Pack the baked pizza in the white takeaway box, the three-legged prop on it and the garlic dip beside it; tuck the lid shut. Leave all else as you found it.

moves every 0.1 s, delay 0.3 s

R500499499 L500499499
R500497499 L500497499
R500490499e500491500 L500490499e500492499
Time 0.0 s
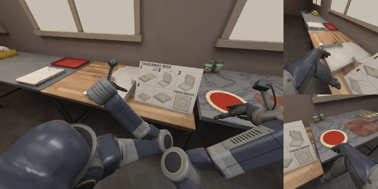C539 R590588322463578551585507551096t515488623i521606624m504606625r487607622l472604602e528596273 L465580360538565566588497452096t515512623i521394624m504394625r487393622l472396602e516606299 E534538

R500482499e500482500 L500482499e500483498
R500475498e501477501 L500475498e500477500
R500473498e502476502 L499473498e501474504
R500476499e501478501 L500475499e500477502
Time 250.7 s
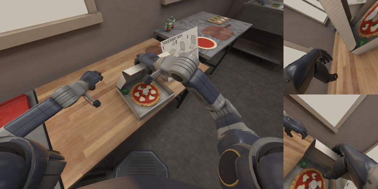C555 R501588343476590535448457574073t515503624i521591625m504591625r488591622l473591608e587603291 L432614351480586547456535417050t515485625i521420626m504420625r487420622l473419609e376585250 E500554

R518531475498500498500 L524526527495496487500
R516532477498500499500i500499500 L528529522497498492500
R514533480497500499500 L529530517e520523523
R512531483e499519452 L525529510500500500500
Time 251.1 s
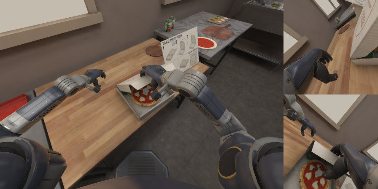C555 R508599332478592533447460575073t515503624i521591626m504591626r488591622l473591609e592614275 L438623363505594535473535410050t515485625i521420626m504420625r487420622l473419609e380591262 E500554

R510528485498500498500e498513457 L518528503
R508525488m500499499e498509463 L512524498
R506522491e500504470 L508520495
R505519493499499499500m500499499e503501477 L505514494
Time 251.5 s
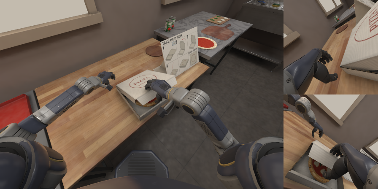C555 R514613324479593530447463576072t515503624i521590625m504591626r488591622l473591609e590623253 L449636370509594532476534409050t515485625i521420626m504420625r487420622l473419609e388600268 E500554

R504516494e504498484 L504508493
R503512496499500500500e504498489 L504503494
R502508497e503498494 L503501495
R501504498m500500501e501498498
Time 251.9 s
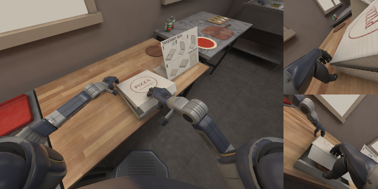C555 R516622321480594529446465576072t515503624i521590625m504590625r488591622l473591609e591624242 L452644368509594533476534409050t515485625i521420626m504420625r487420622l473419609e391606266 E500554

hold
L500499499
hold
Rm500501500
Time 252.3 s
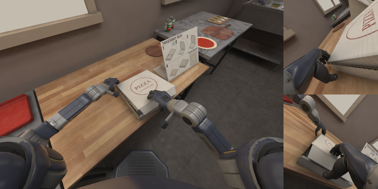C555 R516625320480594528446465577072t515503624i521590625m504590625r488591622l473591609e592624240 L453645367509594533476534409050t515485625i521420626m504420625r487420622l473419609e391607265 E500554

Rt500509500i500491500m500500499r500492500l500491501
R500499500t500512500i500488500r500489500l500488501
R499499501t500512500i500501500r500489500l500489500
R498499502t501500500i500501500m500499500r500497500l500501499
R498498502t500501500i500497500m500497501r500499500l500503500
R498498501
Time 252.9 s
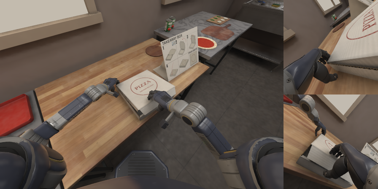C555 R516625321480594528446465577058t515512624i521582625m504590625r488582622l473580610e592624241 L453645367509594533476534409050t515485625i521420626m504420625r487420622l473419609e391607265 E500554

R499498501t500502500m500498500
R499499502t500503500i500496500m500497500r500498500l500498500
R498499502l500497500
R498498502t500503500i500497500m500497500r500497500
